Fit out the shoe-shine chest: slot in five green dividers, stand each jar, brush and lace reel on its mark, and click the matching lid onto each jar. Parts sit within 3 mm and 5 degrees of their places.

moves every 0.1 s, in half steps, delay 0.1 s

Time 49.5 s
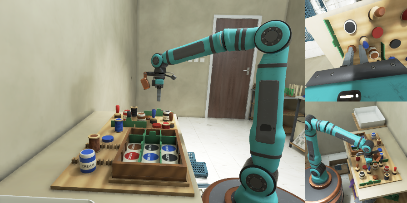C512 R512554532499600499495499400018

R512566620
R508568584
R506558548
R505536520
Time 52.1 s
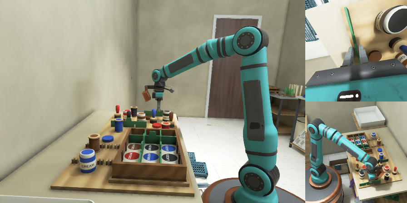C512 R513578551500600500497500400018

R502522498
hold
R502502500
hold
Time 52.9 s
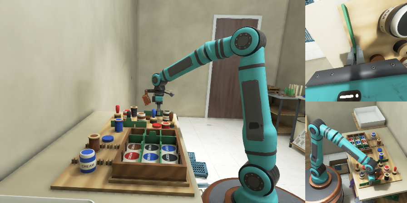C512 R513582551500600500497500400004

R502498498
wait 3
R502470498
R502440492
R499404476
R499386452
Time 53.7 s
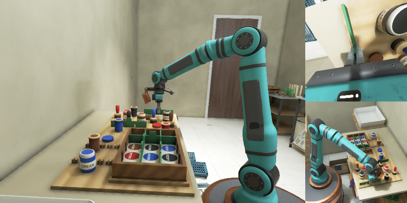C512 R513575550500600500497500400004

R496388422
R495398396500500502500
R492420376
R492436364
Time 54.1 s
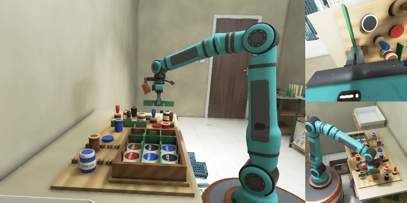C512 R511559536499600501497501400004

R492454356
R492466350
R491476348498500502500
R489484346
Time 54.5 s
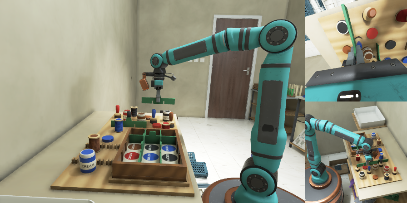C512 R510553513499600501497501400004

R489490346
R489494346498500502500
R489496346
R490498346
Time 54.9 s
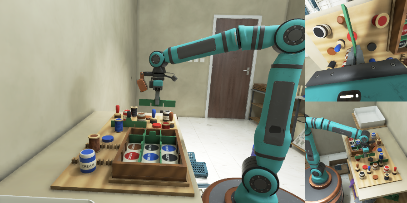C512 R508551488498600501497501400004

R489500346498500502500
R490500346
R491502346498500504500
R490502346
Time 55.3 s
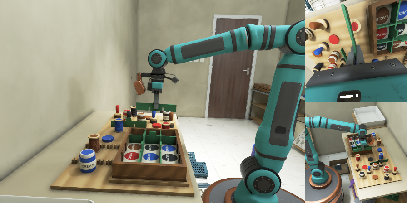C512 R506551467498600501497501400004

R489506346
R489508346
R489516346
R490522348498500502500
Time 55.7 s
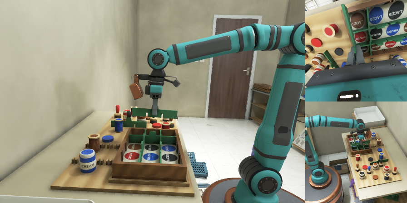C512 R504552443496600501497501400004

R490534352
R490546362
R493554394
R496554430
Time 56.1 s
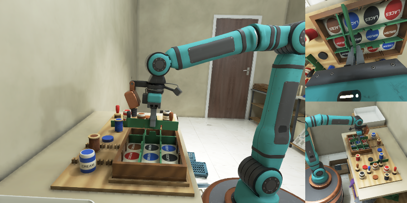C512 R502559418496600501497501400004

R499538466
hold
hold
hold
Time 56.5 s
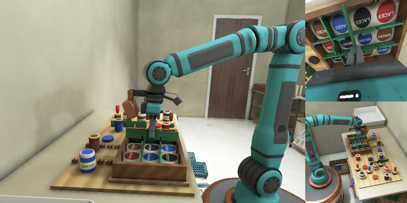C512 R502564413496600500497500400004

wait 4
R502498502
hold
hold
R502504500
R502510500
R502516500
